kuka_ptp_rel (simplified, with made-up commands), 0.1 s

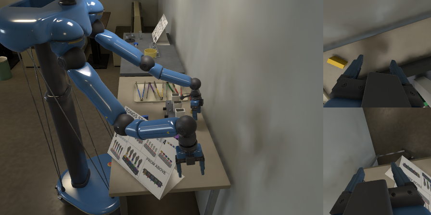R joints 33 43 79 0 -109 57, 591 -551 255, 18 -12 -98, -98 -1 -17, 79. L joints -13 55 25 4 -69 -11, 723 49 88, 16 -11 -98, -39 -92 4, 79. Torso joints 717. Base. Camera 433 -1139 992, 4 81 -58, 100 -2 4

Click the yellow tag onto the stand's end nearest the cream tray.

R: PTP_REL {A1 0.07, A2 0.05, A3 -0.19, A4 0.05, A5 0.11, A6 -0.04}
L: PTP_REL {A1 -0.07, A2 0.19, A3 -0.39, A4 -0.05, A5 0.19, A6 0.07}
SET_base({forward -1.1, left 27.1, turn_left -1.72})
